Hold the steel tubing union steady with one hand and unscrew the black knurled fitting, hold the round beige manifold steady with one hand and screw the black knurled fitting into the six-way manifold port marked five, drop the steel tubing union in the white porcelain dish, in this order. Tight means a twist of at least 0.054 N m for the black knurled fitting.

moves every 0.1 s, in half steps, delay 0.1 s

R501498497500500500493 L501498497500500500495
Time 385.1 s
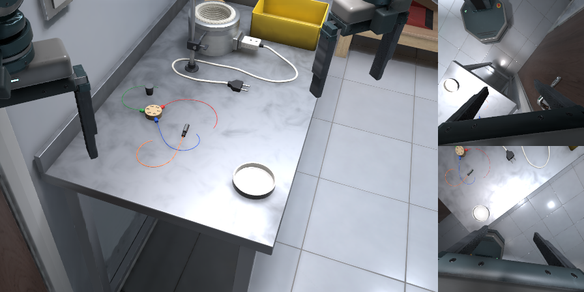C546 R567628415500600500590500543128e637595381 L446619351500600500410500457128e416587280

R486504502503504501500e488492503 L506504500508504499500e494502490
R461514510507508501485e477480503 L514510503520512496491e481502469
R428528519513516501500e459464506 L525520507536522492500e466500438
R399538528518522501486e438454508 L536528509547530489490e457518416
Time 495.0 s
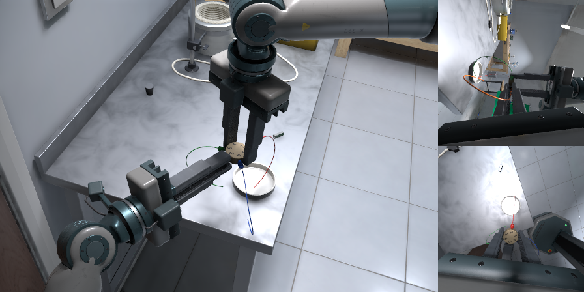C546 R517644385500600500566500425039e602573380 L512643380575500566499400501007e446679260

L501498497567500557500
L501498497536500529500
hold
hold
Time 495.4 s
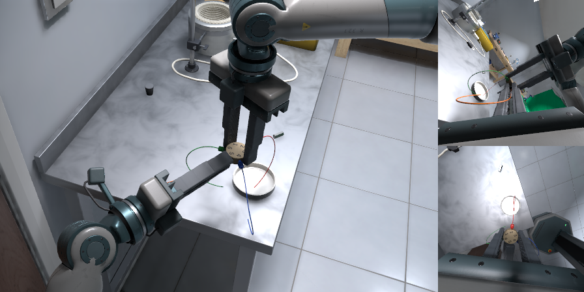C546 R517644385500600500566500425039e602573380 L512643380575500566524407473007e447680260

hold
hold
hold
L501498497500500500514
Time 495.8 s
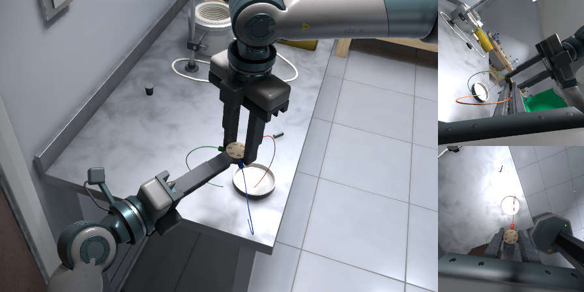C546 R517644385500600500566500425039e602573380 L512643380575500566525407472007e447680260

L501498497500500500510
hold
hold
hold
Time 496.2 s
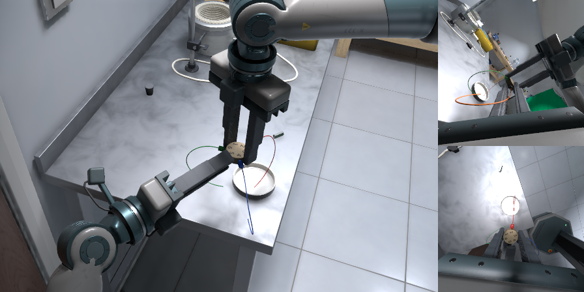C546 R517644385500600500566500425039e602573380 L512643380575500566525407472017e447680260

L502498499
L503498501494500496500
L502498499464500470500
L502498499433500441500
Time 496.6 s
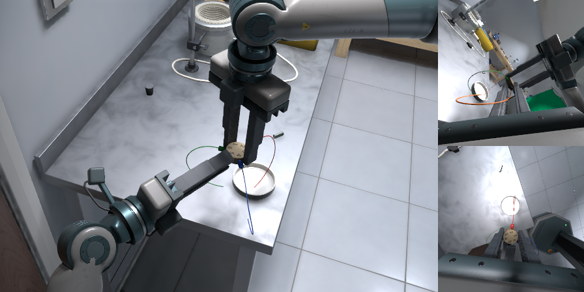C546 R517644385500600500566500425039e602573380 L512643380575500566520404478017e447680260

L501498497408500419500
L502498499399500412500
L502498499396500411500
L502498499395500409500
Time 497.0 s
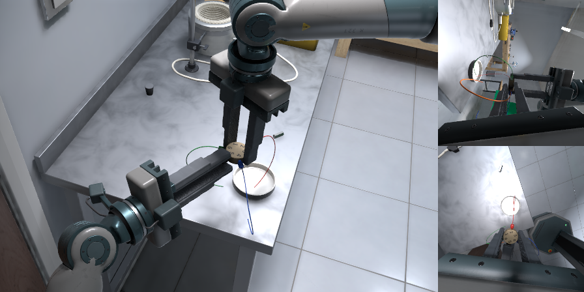C546 R517644385500600500566500425039e602573380 L512643380575500566476407527017e447679260

L501498497394500410500
L501498497394500410500e483488501
L499496498395500409500
L501498497395500409500
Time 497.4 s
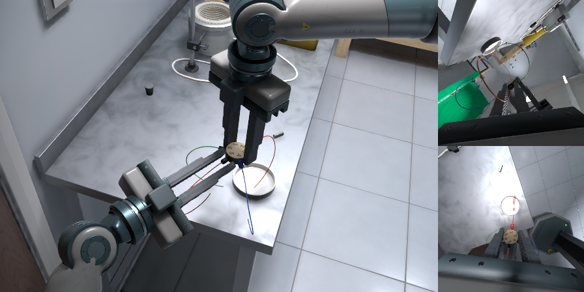C546 R517644385500600500566500425039e602573380 L512643380575500566438464570017e445678260

L501498497395500409500
L501498497395502409500
L502498499395500409500
L502498499395500409500e481482501
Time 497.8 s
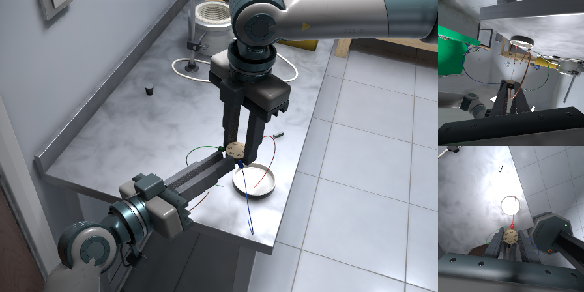C546 R517644385500600500566500425039e602573380 L512643380575500566441545567017e442677260

L502498499395500409500
L501496497395500409500
L501498497395502409500
L501498497395502409500
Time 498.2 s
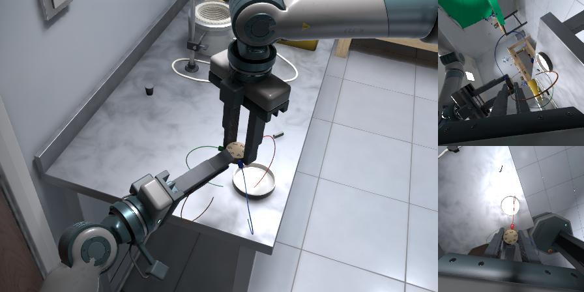C546 R517644385500600500566500425039e602573380 L512643380575500567483597519017e439673259

L502498499395502409500
L502498499396500411500
L501498497396500411500e473472503
L501498497395500409500
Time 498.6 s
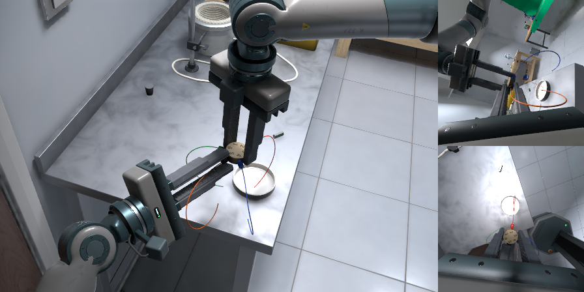C546 R517644385500600500566500425039e602573380 L512643380575500566536584460017e436670259

L501498497395500409500
L501498497394500410500
L504498498394500410500
L501498497400500416500
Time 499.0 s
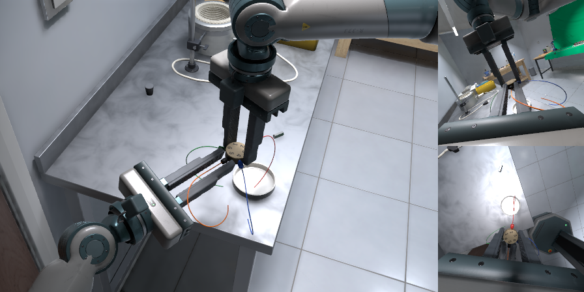C546 R517644385500600500566500425039e602573380 L512643380575500566566505425017e429663260

L504498498432500439500
L501496497466500469500
hold
hold
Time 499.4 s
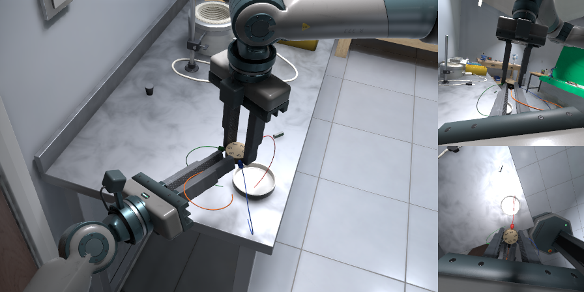C546 R517644385500600500566500425039e602573380 L512643380575500566562466430017e427660260

hold
L502498499500500500483
hold
hold
hold
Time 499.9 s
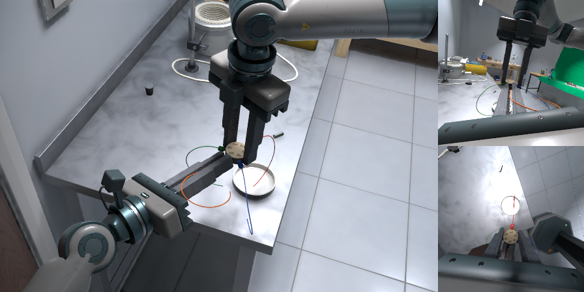C546 R517644385500600500566500425039e602573380 L512643380575500566562465430007e427660260

L502498499505500507500
L502498499534500531500
L502498499568500561500e520524501
L502500499594500580500
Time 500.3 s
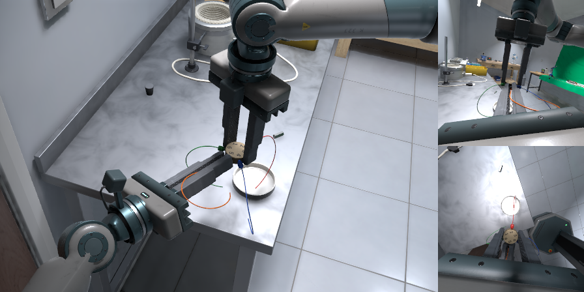C546 R517644385500600500566500425039e602573380 L512643380575500566565480426007e428662260

L502498499603500587500
L502498499604500589500
L502498499605498591500e529530501
L502498499605498591500
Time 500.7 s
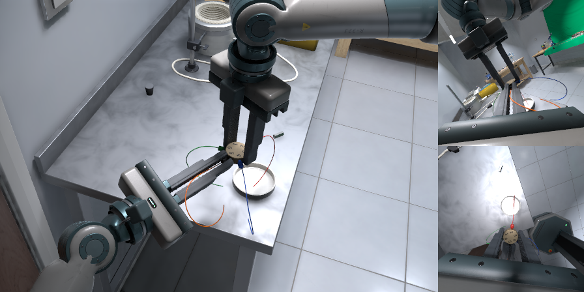C546 R517644385500600500566500425039e602573380 L512643380575500566558547434007e432667259

L502498499605500591500
L502498499605500591500
L500498500605500591500
L500498500606498590500
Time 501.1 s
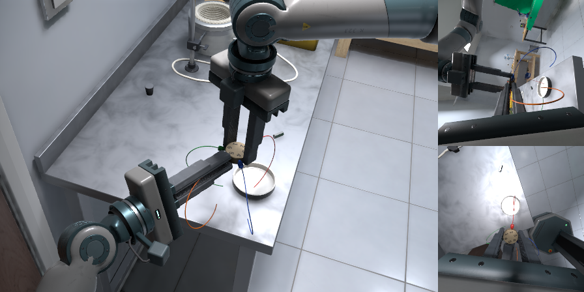C546 R517644385500600500566500425039e602573380 L512643380575500566516597482007e437671259

L500498500606498590500
L502498499605498591500e517512504
L502498499605498591500
L502498499605498591500
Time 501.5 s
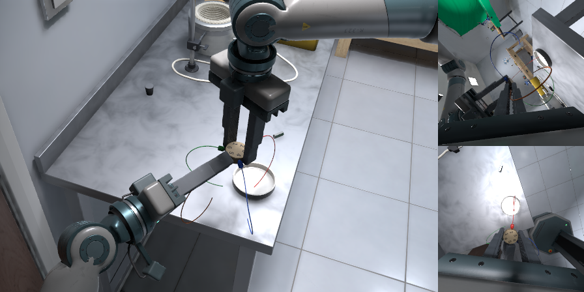C546 R517644385500600500566500425039e602573380 L512643380575500566463583542007e441675260

L502498499606500590500
L500498500606500590500
L500498500606500590500
L501498497606498590500
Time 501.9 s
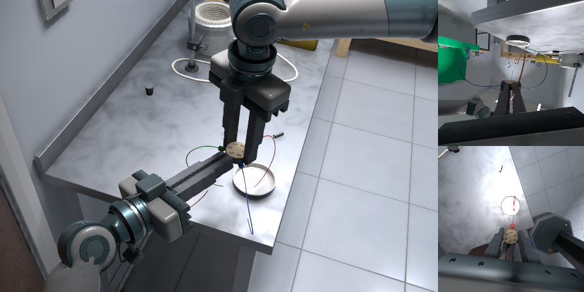C546 R517644385500600500566500425039e602573380 L512643380575500566435514575007e443677260

L501498497606498590500
L501498497605498591500e508506503
L502496499605500591500
L502496499605500591500
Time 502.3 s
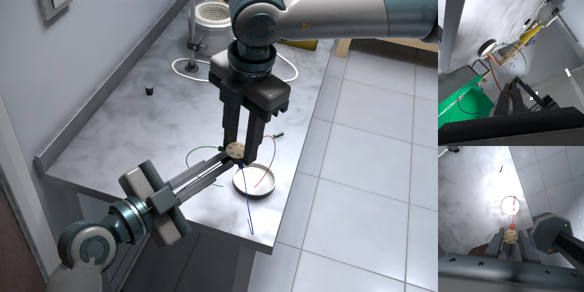C546 R517644385500600500566500425039e602573380 L512643380575500566450435557007e446679260

L502496499606500590500
L501498497606500590500
L501498497600500586500
L501498497570500560500
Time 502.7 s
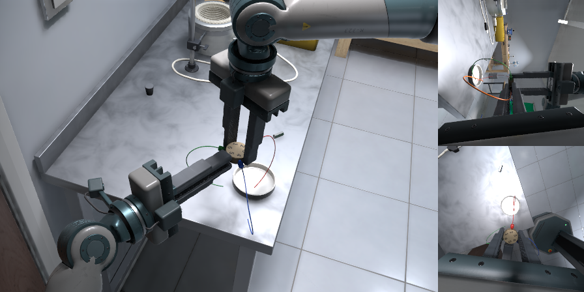C546 R517644385500600500566500425039e602573380 L512643380575500566505400495007e447680261

L501498497536500530500
hold
hold
hold
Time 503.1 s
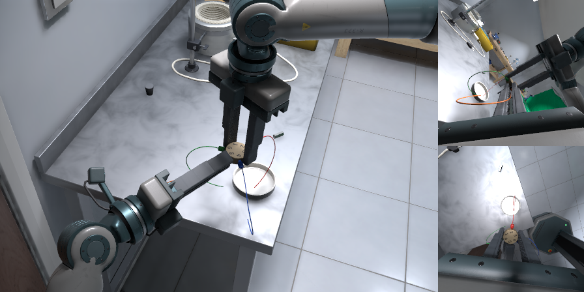C546 R517644385500600500566500425039e602573380 L512643380575500566524407473007e448680261

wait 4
L499498498
hold
hold
L501498497500500500514
L501498497500500500510
hold
hold
hold
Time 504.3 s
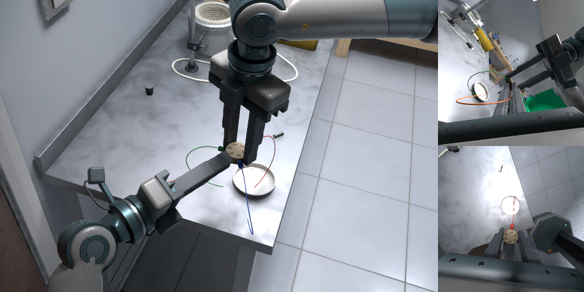C546 R517644385500600500566500425039e602573380 L512643380575500566524407473013e448680261

hold
hold
hold
L502498499482500483500
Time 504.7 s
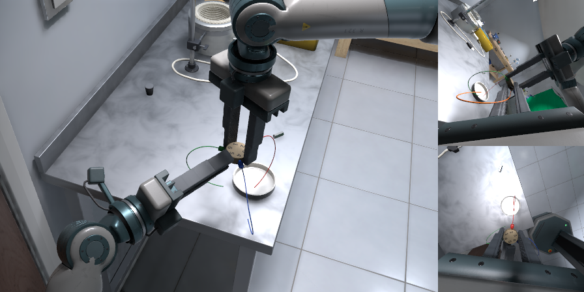C546 R517644385500600500566500425039e602573380 L512643380575500566524407473017e448680261

L502498499449500456500
L502498499417500430500
L501498497400500416500
L501498497396500411500
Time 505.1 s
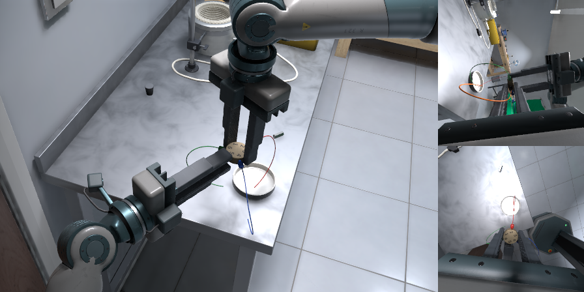C546 R517644385500600500566500425039e602573380 L512643380575500566497400504017e447680261

L501498497395500409500
L502498499395500409500
L502498499395500409500e486488502
L501498497395500409500
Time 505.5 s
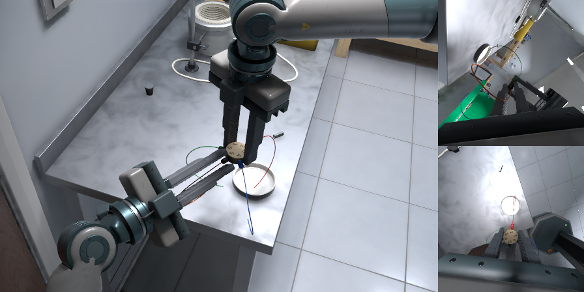C546 R517644385500600500566500425039e602573380 L512643380575500566449437558017e446679260

L501498497394500412500
L501496497396500411500
L502496499395500409500
L501498497395500409500
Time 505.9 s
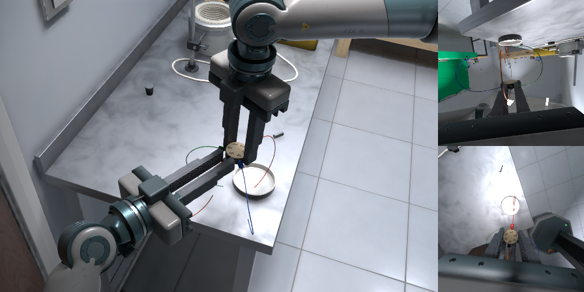C546 R517644385500600500566500425039e602573380 L512643380575500566436525572017e443677260

L501498497395500409500
L501498497395502409500
L502498499395502409500
L502498499395500409500e480480504
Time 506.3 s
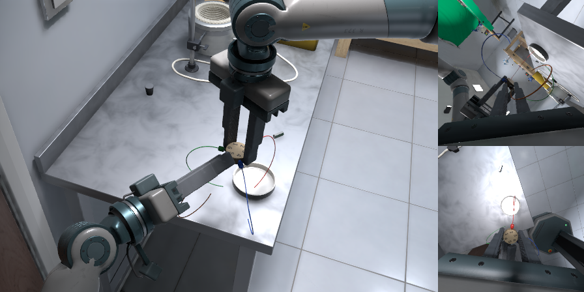C546 R517644385500600500566500425039e602573380 L512643380575500566464584541017e441675259

L502498499395500409500
L501498497395500409500
L503498497395500409500
L501498497395500409500
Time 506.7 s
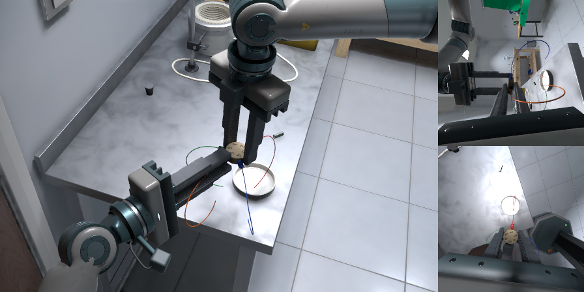C546 R517644385500600500566500425039e602573380 L512643380575500566517597481017e437672259

L501498497395500409500
L501496497395502409500e474470504
L502498499395502409500
L502498499395500409500
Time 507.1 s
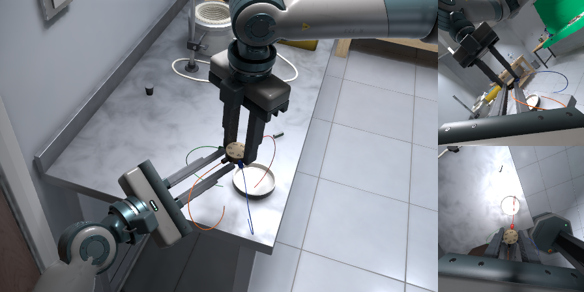C546 R517644385500600500566500425039e602573380 L512643380575500566559546433017e433668259

L504498498394500410500
L501498497414500427500
L501498497447500455500
hold
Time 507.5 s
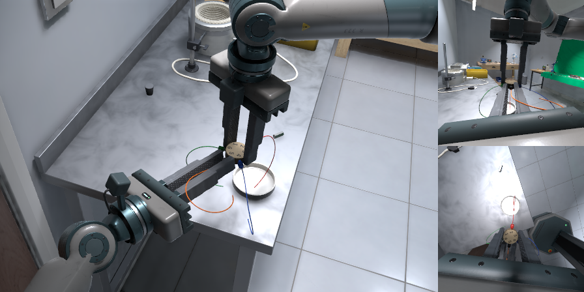C546 R517644385500600500566500425039e602573380 L512643380575500566563469429017e427660260

hold
hold
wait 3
L504498498500500500493
hold
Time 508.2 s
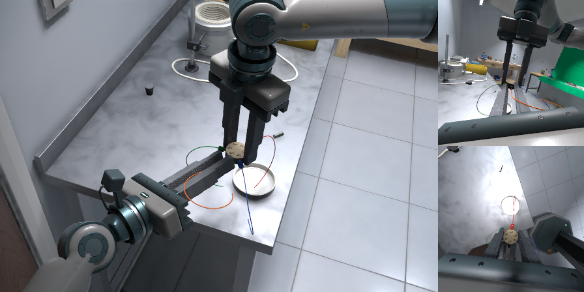C546 R517644385500600500566500425039e602573380 L512643380575500566562465430017e427660260

L504498498500500500497
L501498497
L501498497501500502497
hold
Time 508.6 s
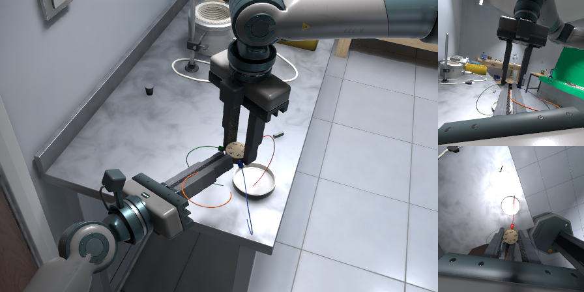C546 R517644385500600500566500425039e602573380 L512643380575500566562465430008e427660260

L502498499519500516500
L502498499553500545500
L502498499584500572500
L502498499598500585500
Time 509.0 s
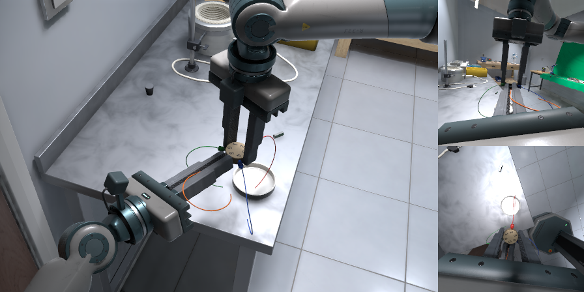C546 R517644385500600500566500425039e602573380 L512643380575500566565480427008e428662260

L502498499604500589500
L502498499605500591500
L502498499605500591500
L501498497605500591500e524522501
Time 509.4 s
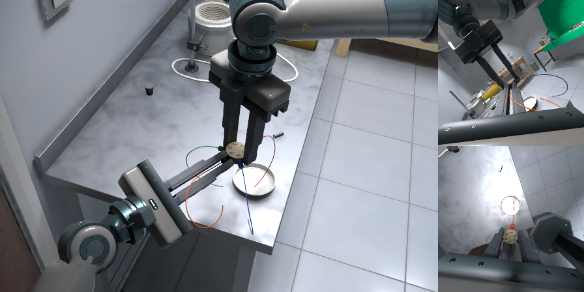C546 R517644385500600500566500425039e602573380 L512643380575500566555556438008e434668259

L501498497606500590500
L500498500606500590500
L500498500605500591500
L500498500605498591500
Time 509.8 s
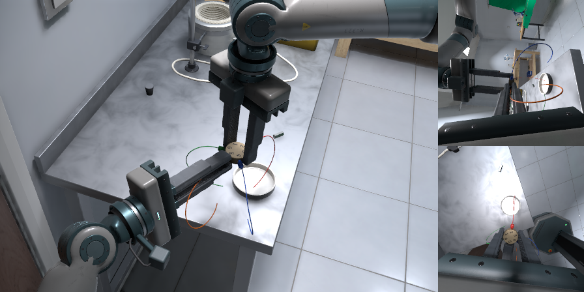C546 R517644385500600500566500425039e602573380 L512643380575500566502600498008e439673259

L502498499605498591500
L501498497605500591500
L501498497605500591500
L499498498606500590500e512510504
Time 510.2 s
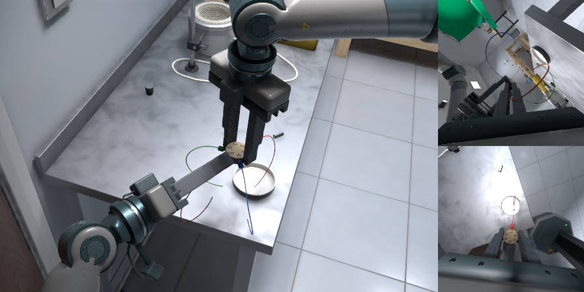C546 R517644385500600500566500425039e602573380 L512643380575500566458577548008e442676260

L502498499606500590500
L500498500606498590500
L499498498605498591500
L501498497605498591500
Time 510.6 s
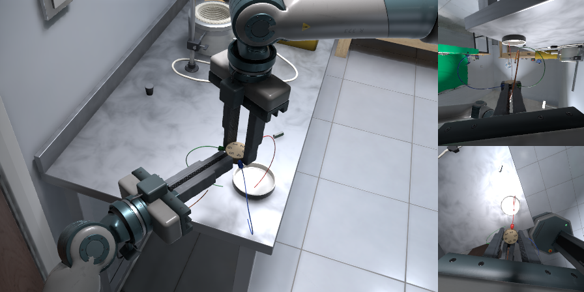C546 R517644385500600500566500425039e602573380 L512643380575500566434503575008e444677260

L501498497605500591500
L501498497606500590500
L500498500601500588500
L501498497594498580500
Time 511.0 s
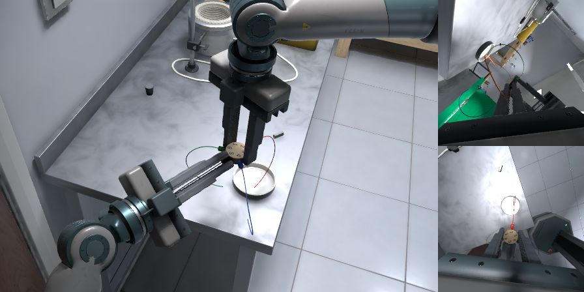C546 R517644385500600500566500425039e602573380 L512643380575500566459421547008e446679260

L501498497580500569500
L501498497567500559500
L501498497554500547500
L501498497542500534500
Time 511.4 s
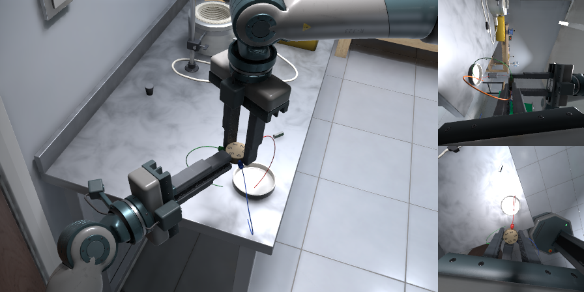C546 R517644385500600500566500425039e602573380 L512643380575500566494401508008e447680261

L501498497533500528500
L501498497526500522500
L501498497520500518500
hold
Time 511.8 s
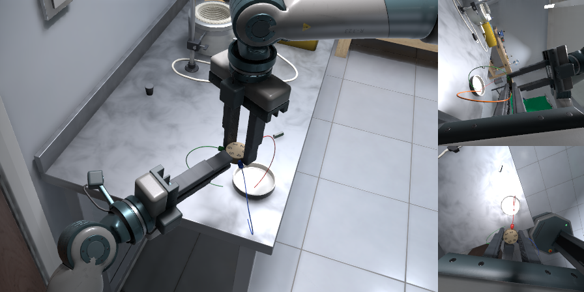C546 R517644385500600500566500425039e602573380 L512643380575500566513402486007e448680261

hold
hold
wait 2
L501498497500500500523
hold
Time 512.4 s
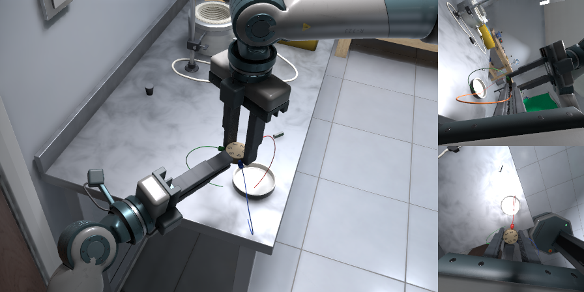C546 R517644385500600500566500425039e602573380 L512643380575500566517403481008e448680261

hold
hold
L502498499500500500515
L489498489
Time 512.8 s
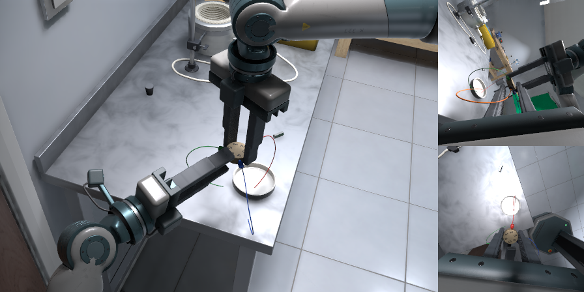C546 R517644385500600500566500425039e602573380 L512643380575500566517403481044e448680260

L474498474500500500507
L451498455
L431498438500500500503
R515498509 L415498425
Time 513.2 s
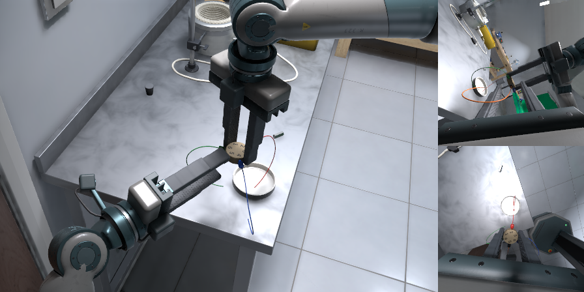C546 R517644385500600500566500425039e602573380 L508643377575500566517403481052e446680256

R532498526 L407498417500500500503
R535496548505514502500 L407496417e457484412
R519496568513532505500 L413496421e461484416
R489494578521552509500 L424496432e469486430
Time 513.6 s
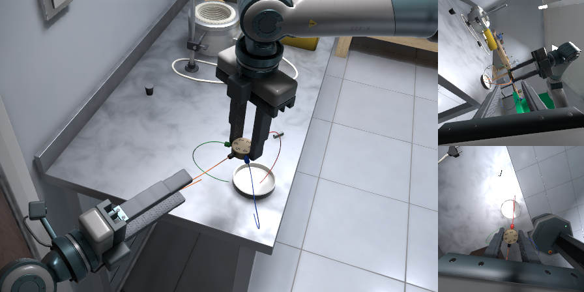C546 R521644389500600500565500424039e606574380 L492643363575500567517403482058e438679241

R460492577526566511500 L439498445e481490447
R444490573526574511500 L459498463
R436490570522578511500
R436494565508578508500 L494498492
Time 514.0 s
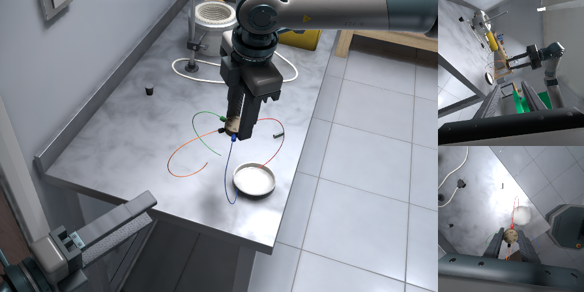C546 R516643402497599514534514407039e602572379 L481643353575500566517403481058e434676230

R437498558492576508500
R441500550481570506500
R446500542478562505500
R452500537478552505500
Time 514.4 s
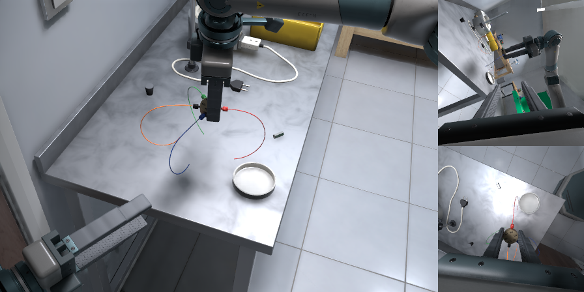C546 R505643413500599512488512401039e585574376 L480643352575500566517403481058e434676229

R466504527484524502500
R479508517490490502500
R490514508496464500500
R500520504498452501500
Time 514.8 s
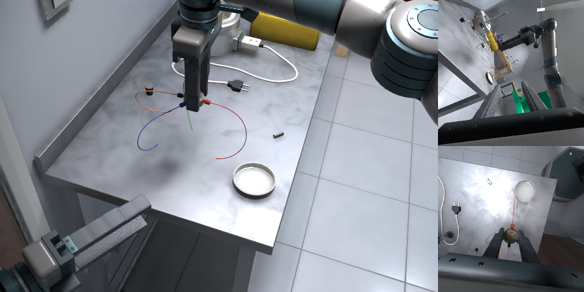C546 R497644419500600500474500404039e568581371 L480643352575500566517403481058e434676229

R501526502500446500500
R503530503500446500500
R503534501500446500500
R503534501500446500500
